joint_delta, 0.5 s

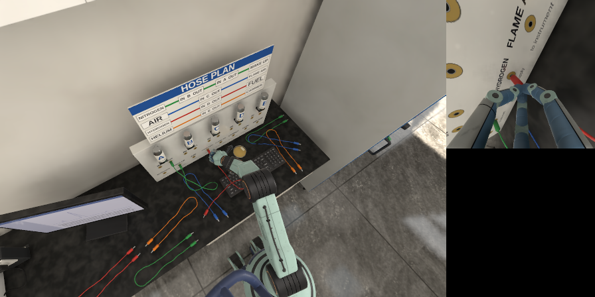R joints 13 43 99 134 26 45, 667 -81 77, 76 13 -64, -66 16 -74, 0, tips 0 -3 147, 6 6 149, -5 6 149. Torso joints 268. Base. Camera 168 169 1216, 39 -26 -89, -54 -84 1

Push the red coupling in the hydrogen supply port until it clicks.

R496516450455477553514t500514492i479485486m521484485 B500500500
